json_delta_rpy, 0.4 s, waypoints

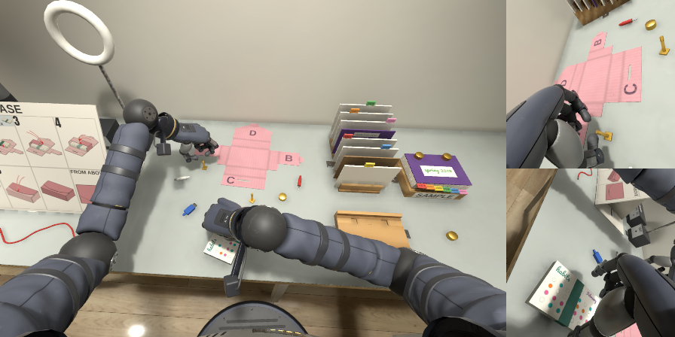R 346 56 854, 24 -11 -97, 41 91 0, 61, tips 15 -5 125, 15 99 126, 6 44 75, -10 40 66, -21 39 60. L 577 140 853, 0 0 -100, -42 91 0, 9, tips 17 -29 106, 18 -64 108, 6 -43 74, -10 -40 66, -21 -39 59. Base. Camera 124 -2 1409, 59 -2 -81, -3 -100 0

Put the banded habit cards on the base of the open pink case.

{"right": {"position": {"x": 0.9, "y": 1.1, "z": -39.8}, "thumb": {"thumb_x": 0.0, "thumb_y": 0.0, "thumb_z": -0.1}, "index": {"index_x": -0.1, "index_y": -0.3, "index_z": -0.1}, "middle": {"middle_x": -0.1, "middle_y": -0.5, "middle_z": 0.5}, "ring": {"ring_x": 0.0, "ring_y": 0.2, "ring_z": 0.3}, "little": {"little_x": 0.2, "little_y": 0.4, "little_z": 0.9}}, "left": {"position": {"x": 2.3, "y": 2.0, "z": -37.1}, "rotation": {"roll": 0.1, "pitch": 0.0, "yaw": 0.0}, "thumb": {"thumb_x": 0.3, "thumb_y": -0.1, "thumb_z": -0.1}, "index": {"index_x": -0.1, "index_y": -0.1, "index_z": 0.1}, "middle": {"middle_x": 0.1, "middle_y": -0.1, "middle_z": 0.5}, "ring": {"ring_x": 0.0, "ring_y": -0.1, "ring_z": 0.6}, "little": {"little_x": -0.1, "little_y": 0.0, "little_z": 0.2}}}
